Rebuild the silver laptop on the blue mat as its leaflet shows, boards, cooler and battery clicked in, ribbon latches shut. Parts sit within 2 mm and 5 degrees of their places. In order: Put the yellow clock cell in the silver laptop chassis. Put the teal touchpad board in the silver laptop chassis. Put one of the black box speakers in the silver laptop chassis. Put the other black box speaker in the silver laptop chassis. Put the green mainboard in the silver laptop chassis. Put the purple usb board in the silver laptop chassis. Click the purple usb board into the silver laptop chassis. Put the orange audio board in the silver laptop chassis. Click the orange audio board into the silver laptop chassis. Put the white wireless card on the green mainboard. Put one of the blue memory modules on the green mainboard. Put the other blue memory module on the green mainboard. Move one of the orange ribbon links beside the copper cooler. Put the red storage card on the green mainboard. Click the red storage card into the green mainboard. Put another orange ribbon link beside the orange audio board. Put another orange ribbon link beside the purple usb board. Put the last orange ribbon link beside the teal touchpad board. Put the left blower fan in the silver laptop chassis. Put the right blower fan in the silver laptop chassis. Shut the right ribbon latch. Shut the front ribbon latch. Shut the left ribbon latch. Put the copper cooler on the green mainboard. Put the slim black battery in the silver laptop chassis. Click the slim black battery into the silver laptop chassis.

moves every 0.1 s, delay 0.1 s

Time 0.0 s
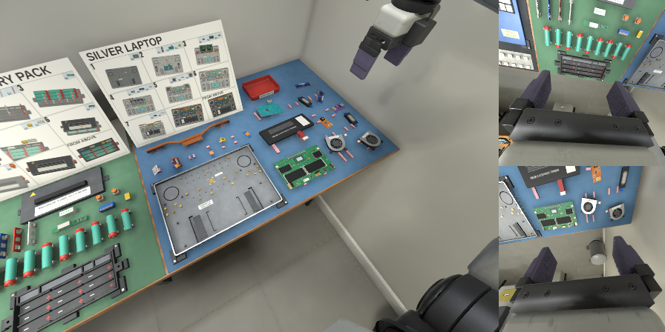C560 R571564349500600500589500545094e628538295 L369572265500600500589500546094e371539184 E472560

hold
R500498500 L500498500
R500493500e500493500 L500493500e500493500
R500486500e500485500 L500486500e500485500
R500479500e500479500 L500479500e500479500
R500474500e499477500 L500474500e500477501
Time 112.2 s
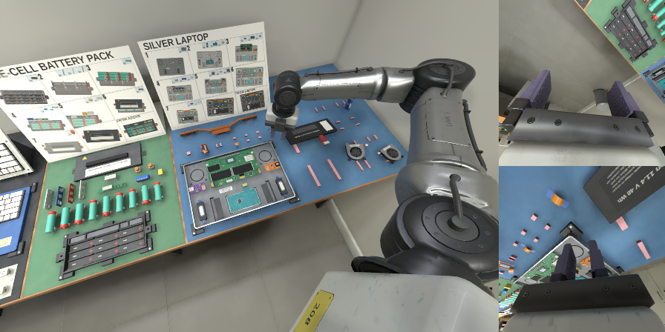C562 R529635354497600492595500468029e607574337 L366571219500600500568500573094e395539144 E452562

R557498537496537503540
R557499538496537503533
R556499538497537504500
R557501538498537504500
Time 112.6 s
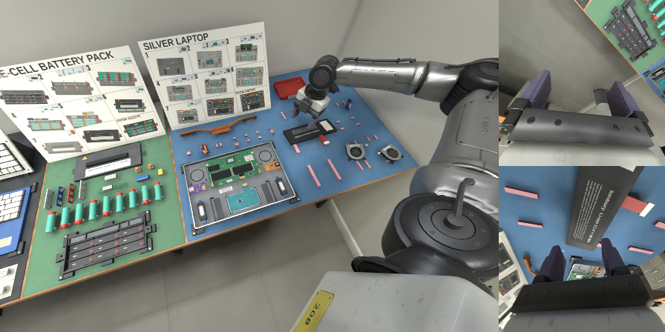C562 R552634369487599489565500424065e622567327 L366571219500600500568500573094e395539144 E452562

R557502538499536505500
R557503538499536505500e513496488
R557503539500537505500e509500492
R556504539500537505500
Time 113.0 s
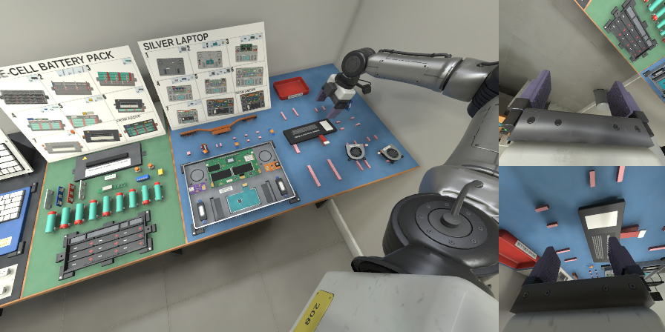C562 R576634384476597496518500402080e629564320 L366571219500600500568500573094e395539144 E452562

R553505536501534504500
R549506533501531504500
R541508528502526503500
R531510523502521502500
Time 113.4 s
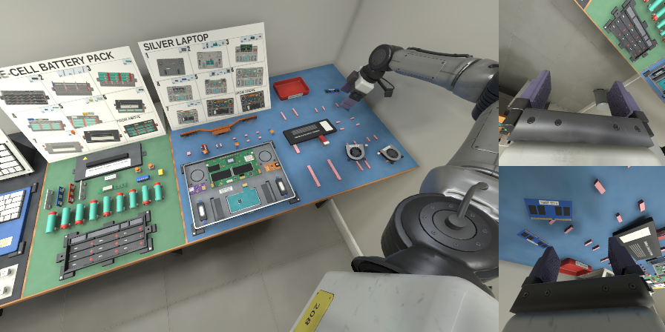C562 R599636399471595509469500405080e629564320 L366571219500600500568500573094e395539144 E452562

R517513513501512501500
R507514506501505501500
R501510501
hold
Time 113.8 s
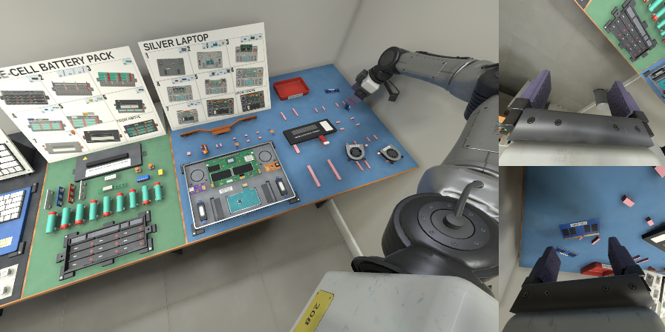C562 R608641405471594517450501413080e627566322 L366571219500600500568500573094e395539144 E452562

hold
hold
hold
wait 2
R505505498497500496500
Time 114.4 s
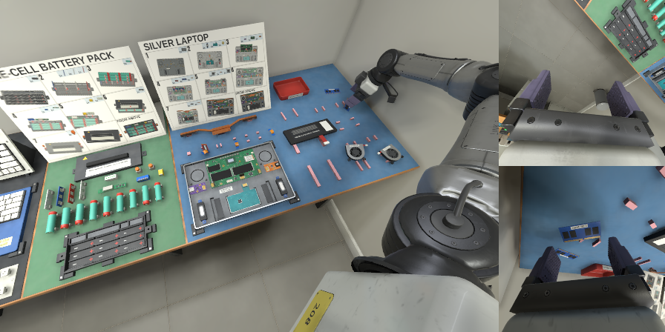C562 R608642405471594518450501413080e627566322 L366571219500600500568500573094e395539144 E452562

R509509495495500493500
R506510496496500495500
R501509499
R498511501
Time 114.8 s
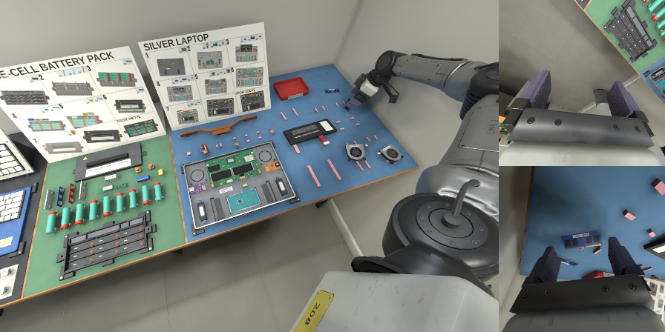C562 R610645404477596513450500413080e626567323 L366571219500600500568500573094e395539144 E452562

R497512502
R497511502
R498508501
R499506500
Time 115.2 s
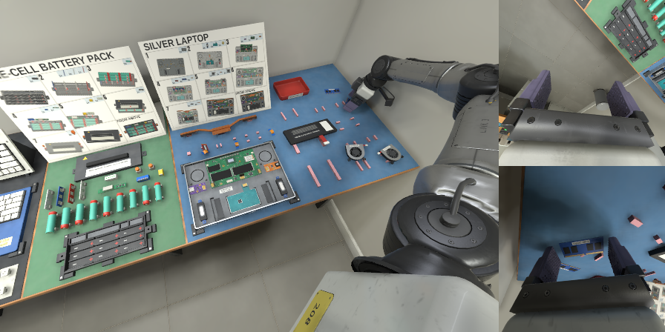C562 R609649404477597513450500413080e624569325 L366571219500600500568500573094e395539144 E452562

R499504500
hold
hold
hold
R500501500500500500485
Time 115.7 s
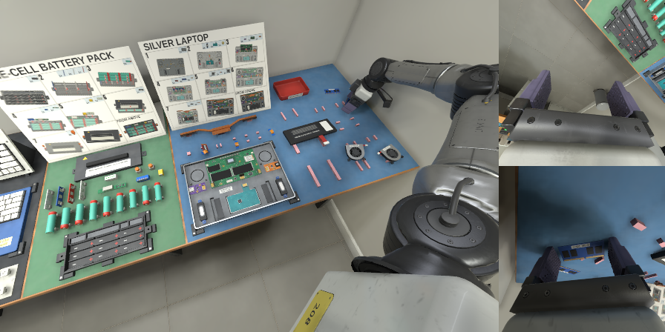C562 R609651404477597513450500413080e623569326 L366571219500600500568500573094e395539144 E452562

hold
hold
R499501500
hold
hold
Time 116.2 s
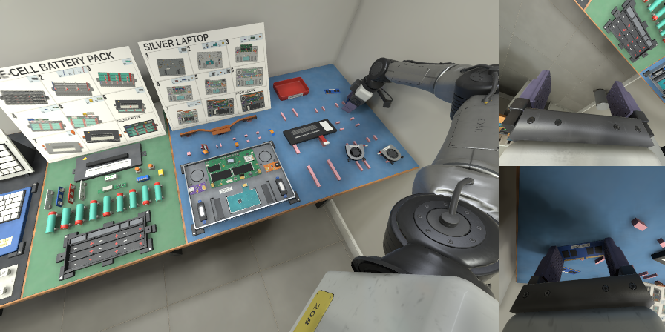C562 R609651404478597513450500413069e623569326 L366571219500600500568500573094e395539144 E452562

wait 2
R500489499
R499476498499499500500
R490466497499494498500
R474466495498486496500
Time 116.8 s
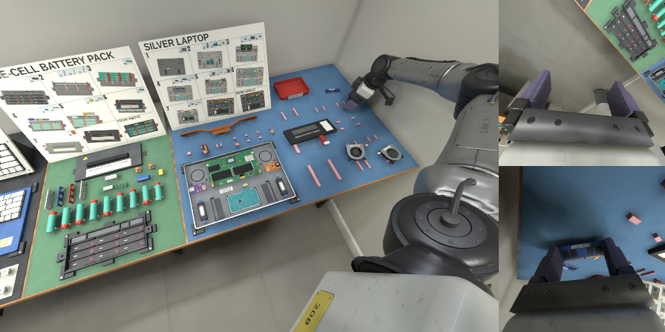C562 R609646404478597512451500413069e625568324 L366571219500600500568500573094e395539144 E452562

R453476491497476492500
R439489488497469490500
R432498487498465488500
R433501488499464488500
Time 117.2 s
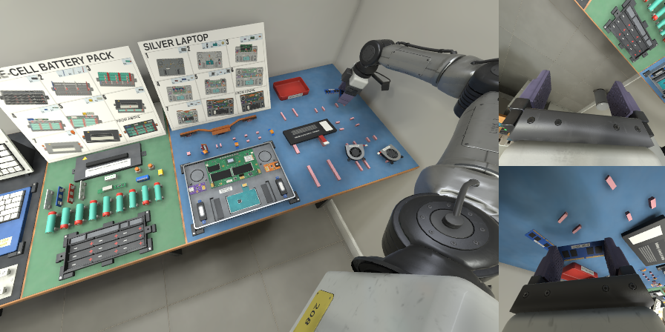C562 R592636401485599504479500402069e624567325 L366571219500600500568500573094e395539144 E452562

R437505489500466489500
R444510491501470490500
R463521493501481493500e478508515
R482530497501491497500
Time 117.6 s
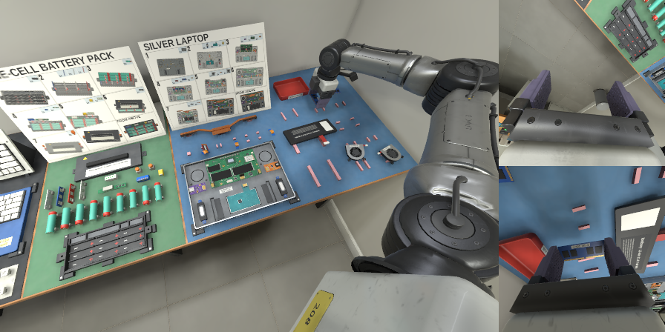C562 R566638397501600500527499404069e613572333 L366571219500600500568500573094e395539144 E452562

R496529499
R501522500
R501513500
R500508500
